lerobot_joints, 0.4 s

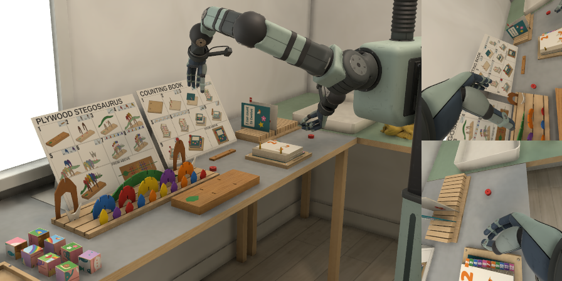R joints 81 40 78 105 54 46 83, 565 -152 104, 73 50 -46, 7 -72 -69, 7, tips 12 29 104, 20 49 105, 5 49 105, -8 34 55. L joints 148 61 36 92 50 -22 -79, 530 372 325, 0 0 -100, -91 41 1, 81, tips 13 10 103, 18 -89 104, 3 -89 105, -11 -90 102. Torso joints 748. Base. Camera -914 1408 694, 76 -57 -30, -60 -80 0
{"right_j1.pos": 80.9, "right_j2.pos": 39.5, "right_j3.pos": 78.1, "right_j4.pos": 104.6, "right_j5.pos": 54.2, "right_j6.pos": 45.9, "right_j7.pos": 82.7, "right_grip.pos": 9, "right_thumb_x.pos": 12.2, "right_thumb_y.pos": 29.5, "right_thumb_z.pos": 104.1, "right_index_x.pos": 19.6, "right_index_y.pos": 49.0, "right_index_z.pos": 105.1, "right_middle_x.pos": 4.9, "right_middle_y.pos": 49.0, "right_middle_z.pos": 105.2, "right_ring_x.pos": -8.2, "right_ring_y.pos": 33.7, "right_ring_z.pos": 55.0, "left_j1.pos": 148.0, "left_j2.pos": 60.8, "left_j3.pos": 36.4, "left_j4.pos": 92.3, "left_j5.pos": 49.6, "left_j6.pos": -22.1, "left_j7.pos": -78.7, "left_grip.pos": 100, "left_thumb_x.pos": 12.6, "left_thumb_y.pos": 10.3, "left_thumb_z.pos": 103.3, "left_index_x.pos": 17.7, "left_index_y.pos": -89.0, "left_index_z.pos": 104.3, "left_middle_x.pos": 3.4, "left_middle_y.pos": -89.5, "left_middle_z.pos": 105.3, "left_ring_x.pos": -10.6, "left_ring_y.pos": -90.1, "left_ring_z.pos": 102.1, "t1.pos": 748.2, "forward.pos": 0.0, "left.pos": 0.0, "turn_left.pos": 0.0}

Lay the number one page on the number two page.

{"right_j1.pos": 85.5, "right_j2.pos": 31.6, "right_j3.pos": 72.9, "right_j4.pos": 91.5, "right_j5.pos": 54.7, "right_j6.pos": 50.5, "right_j7.pos": 72.2, "right_grip.pos": 9, "right_thumb_x.pos": 12.4, "right_thumb_y.pos": 29.3, "right_thumb_z.pos": 104.1, "right_index_x.pos": 19.6, "right_index_y.pos": 49.1, "right_index_z.pos": 105.1, "right_middle_x.pos": 4.9, "right_middle_y.pos": 48.6, "right_middle_z.pos": 104.8, "right_ring_x.pos": -8.2, "right_ring_y.pos": 33.6, "right_ring_z.pos": 54.7, "left_j1.pos": 148.0, "left_j2.pos": 60.8, "left_j3.pos": 36.4, "left_j4.pos": 92.4, "left_j5.pos": 49.6, "left_j6.pos": -22.1, "left_j7.pos": -78.6, "left_grip.pos": 100, "left_thumb_x.pos": 12.6, "left_thumb_y.pos": 10.3, "left_thumb_z.pos": 103.3, "left_index_x.pos": 17.8, "left_index_y.pos": -89.0, "left_index_z.pos": 104.3, "left_middle_x.pos": 3.4, "left_middle_y.pos": -89.5, "left_middle_z.pos": 105.3, "left_ring_x.pos": -10.6, "left_ring_y.pos": -90.1, "left_ring_z.pos": 102.1, "t1.pos": 748.2, "forward.pos": 0.0, "left.pos": -0.1, "turn_left.pos": 0.0}
